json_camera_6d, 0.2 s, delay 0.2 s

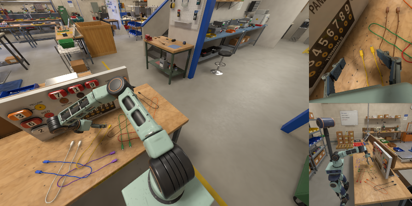R -418 157 761, 15 20 97, 97 17 -19, 113. Base. Head -35 44. Camera 713, 0 -72 -70
{"arm": {"position": [-0.418, 0.157, 0.761], "rotation": [0.196, -0.967, 0.164, 0.968, 0.165, -0.187], "gripper": 0.113}, "base": [0.000, 0.000, 0.000], "head": [-0.609, 0.772]}

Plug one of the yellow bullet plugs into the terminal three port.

{"arm": {"position": [-0.412, 0.175, 0.799], "rotation": [0.192, -0.968, 0.162, 0.969, 0.161, -0.185], "gripper": 0.052}, "base": [0.000, 0.000, 0.000], "head": [-0.609, 0.772]}
